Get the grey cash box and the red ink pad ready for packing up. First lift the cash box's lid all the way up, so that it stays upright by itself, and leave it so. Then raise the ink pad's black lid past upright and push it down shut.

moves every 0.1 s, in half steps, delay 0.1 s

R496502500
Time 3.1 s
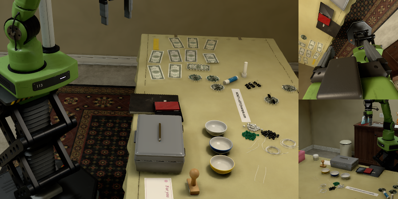C531 R476627597500600500428500431094e414573614

R498516492501502497500
R498540478501502495500
R499566463504504491500
R499584452506508487500
R502592445506510482500
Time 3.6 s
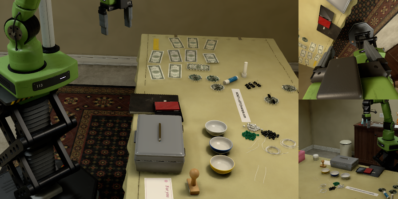C531 R476637592504600502426505432094e415574614

R503594442506512480500
R504594444509514476500
R504596444510516473500
R506594445510516470500
R508590448511516468500
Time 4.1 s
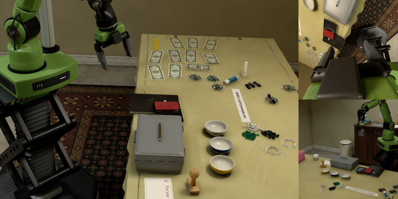C531 R478661577524597508422524443094e418576608

R508584451512518465500
R508578455512520465500
R507570458513518467500
R509566462513518467500
R509562464513518467500
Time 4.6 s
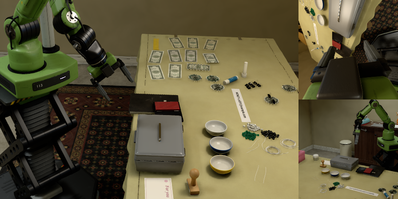C531 R480679567549586511424549457094e423585592

R508558467514518466500
R509552469514518466500
R510550470513518467500e501576425
R511546475513518467500
R511544475513518467500
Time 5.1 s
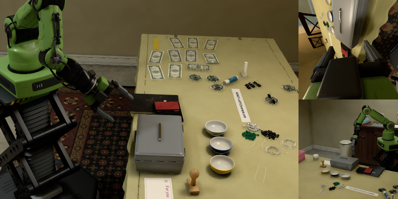C531 R483695557575565510438575478094e425602572

R509540476513518467500
R510538478513518467500
R509532480513518467500e460592442
R510528485510516470500e457584451
R507522489507512477500e459568464
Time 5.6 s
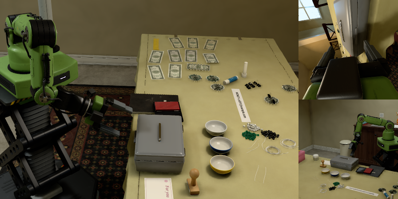C531 R486704551592540502460591495094e419626555

R506516494505510485500e473548479
R503512498504506491500e484528489
Re492510495
hold
hold
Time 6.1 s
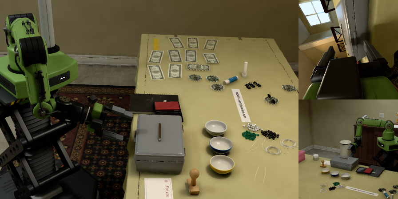C531 R488707550595531498469595501094e413638549

R498502501
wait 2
R508508502
R522518505
R535522507
R539520507
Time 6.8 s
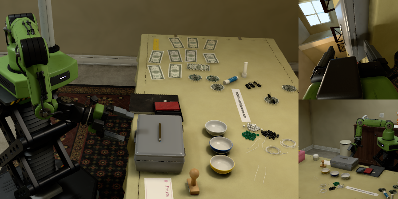C531 R490709550595531498469595501094e414639549

R533514504500502500500
R524508502
R515502502
R508500502
R503484501
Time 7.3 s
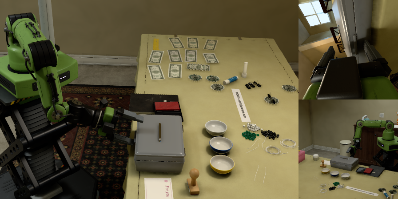C531 R498712551595531497469595501094e419642551

R500462500
R503442501
R505432501499500503500
R516422500500500507500
R528416500501500509500
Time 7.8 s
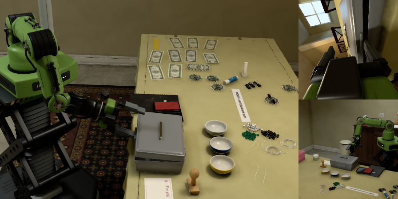C531 R499702551595532497468595501094e420631553

R541414499499500510500
R553416498500500512500
R564420498501500513500
R572426499499500514500
R579438499499500514500
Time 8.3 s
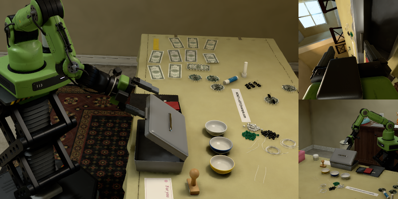C531 R508683550591541498459591501094e424607566

R583450499498502513500
R582462497500502512500
R581474498500502512500
R573484498501502509500
R567492499500500507500
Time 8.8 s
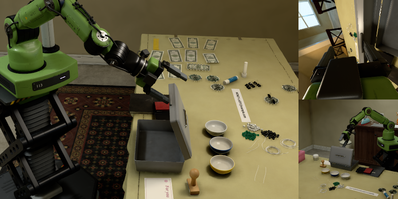C531 R531668550585553498447585502094e433605576

R560498499499500505500
R557502498500500504500
R548504499499500503500
R539504500499500503500
R526502501
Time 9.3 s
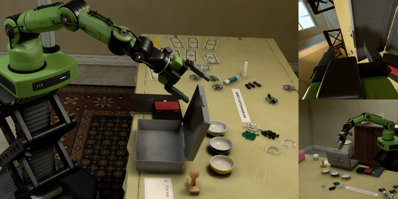C531 R547668549581558498442581502094e444618578

hold
hold
hold
hold
hold
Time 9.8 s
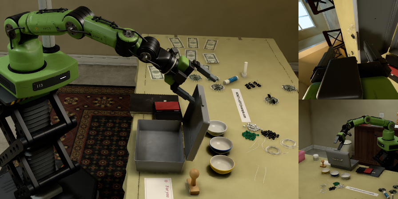C531 R551668549581559498441581502094e446624578

hold
R494500501
R492500502
hold
hold
hold
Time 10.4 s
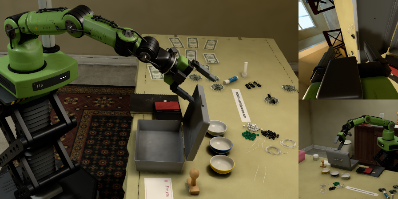C531 R551668549581559498441581501094e446623578

R473502505497492502500
R449504512490482503500
R436508522486474504500
R438516533485468507460
R447524539484466508460
R455528541484464508460
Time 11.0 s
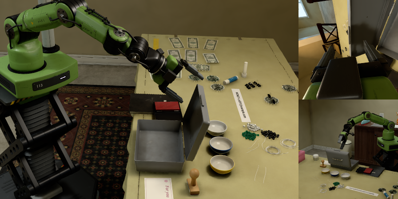C531 R540670554579561506440578485094e440613577

R462532546484464508500
R467534546482466509460e508496514
R471536548484466508460e512500516
R472538547484466508460
R474538546485466509500
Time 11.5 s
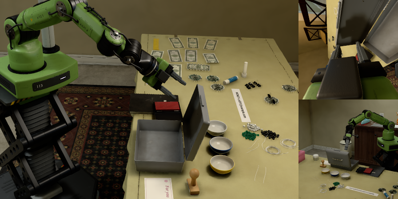C531 R532677563572568517443571458049e440610580

R476540545482464509500
R480542545484464508500
R483546545484466508500
R486546543484466508500
R486546543484466508500
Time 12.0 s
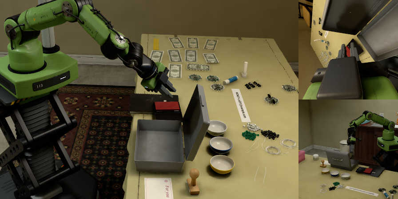C531 R526688576558576528458558430016e444613583

R487548541484466508500
R491550538482466509500
R494554536482466509500
R497556534484466508500
R500560531483466506500
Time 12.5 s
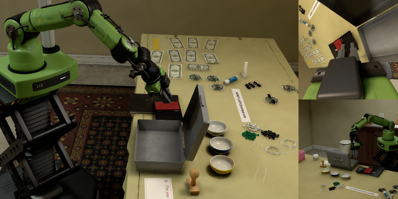C531 R524699586545584531476544414016e451619589

R504562526483468506500
R507562519485470507500
R510560508487474506500
R512550500490482503500
R511536496
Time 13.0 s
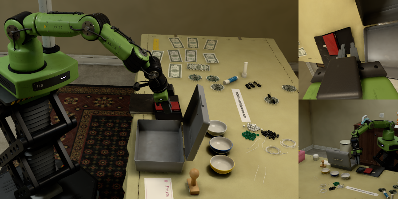C531 R526716592529591529502530405016e457634592

R506520494497498499500
hold
hold
hold
hold
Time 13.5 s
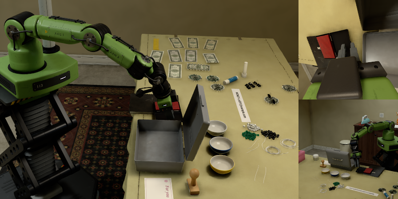C531 R528721592527592528506527404016e458642591

R498514497
R499528494502498499500
R497534495
R497526499500500500500
R497518502
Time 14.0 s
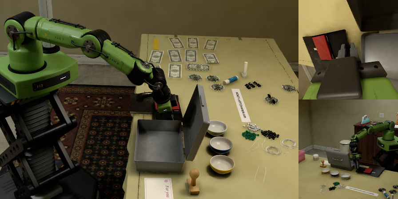C531 R528726591527592529507528404016e457647590

R498512504
hold
hold
hold
R497500499500500500484
hold
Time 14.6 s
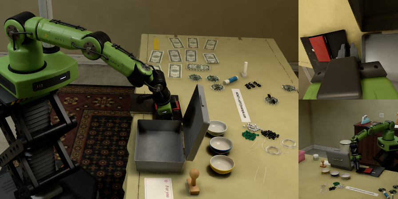C531 R528728591527592528507528404016e457649590

hold
hold
hold
hold
R496496500
R496490500
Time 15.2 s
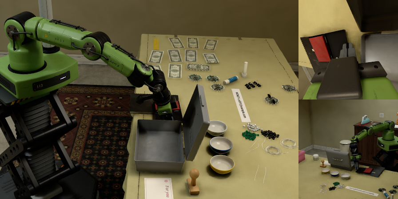C531 R528728591527592528507528404006e457649590

R497478502
R497466507
R497458511
R496454516
R496456524497500499500
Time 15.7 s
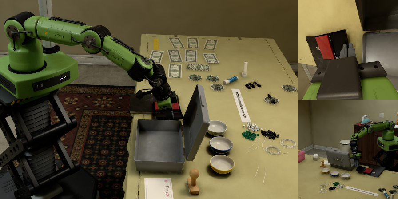C531 R528722592527592528507528404005e458643591

R495456531493500500500
R495460538486500499500
R495468545476498498500
R495476550467498496500
R493482554463500497500e501446630
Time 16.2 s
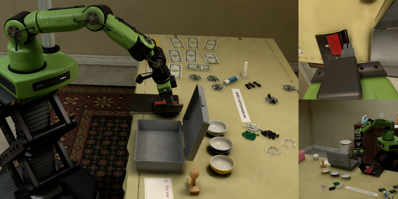C531 R528712599528594522506521402002e459625604

R493492551461500498500
R494500548460500499500
R495504534467500499500
R496506516
hold
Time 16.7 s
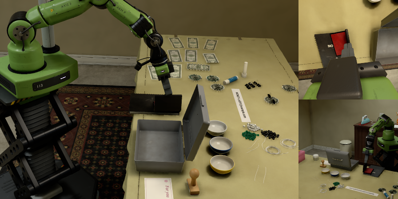C531 R527708612530595490507487401000e458617633

R498504497
R497504499500500500500
hold
hold
hold
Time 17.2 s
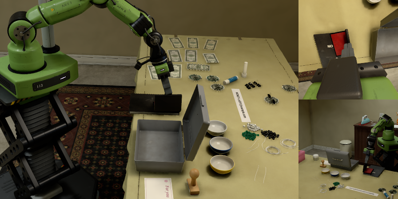C531 R527708613530595487507485401000e458617635

R497504499500500500516
hold
hold
hold
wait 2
R497506514502500499500
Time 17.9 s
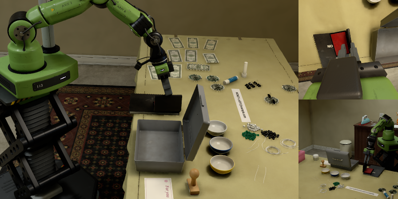C531 R526708613530595487507484401016e458617635

R496510535504500500500
R494516552510500501500
R495522557513500502500
R496536540514500501500
R498552515514500501500
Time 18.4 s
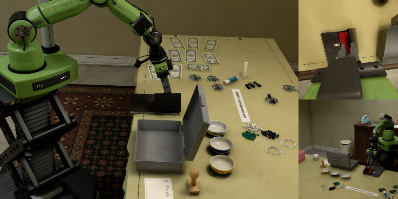C531 R526710621530595492507490401016e458618637

R497558495512500500500
R498554489510500501500
R498544492507500500500
R498532492504500500500
R498518497
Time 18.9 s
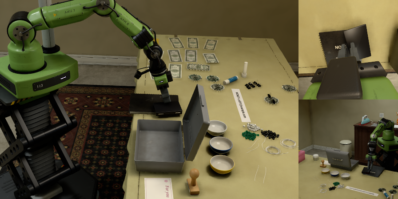C531 R526723622528596501507499400016e462626632

R498512497
hold
hold
R496498498
R496482498500500500540
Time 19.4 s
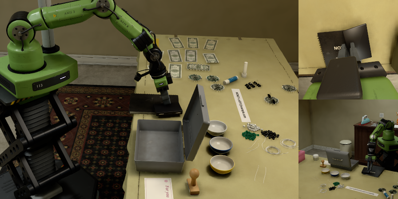C531 R526724622529596502507500400016e462627631

R493452500499500498540
R485426502499500498540
R476418503500500500540
R472424500500500500540
R472438500500500500540
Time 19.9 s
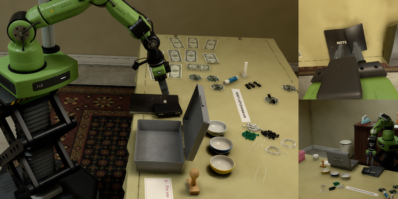C531 R523710621529596502507500400040e458616632

R478456502500500500540
R486478499501500502533
R493492500
R497500499
hold
